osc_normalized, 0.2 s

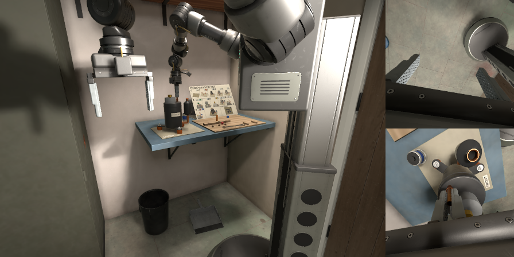R 513 -456 233, 1 0 -100, -47 88 -1, 9. L 401 300 283, 0 -1 -100, -73 -69 0, 110. Base. Camera 145 687 356, 22 -93 -28, -97 -22 -3

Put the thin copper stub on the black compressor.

[0.000, 0.000, 0.000, 0.000, 0.000, 0.000, 1.00, 0.000, 0.000, 0.000, 0.000, 0.000, 0.000, -1.00, 0.000, 0.000, 0.000]
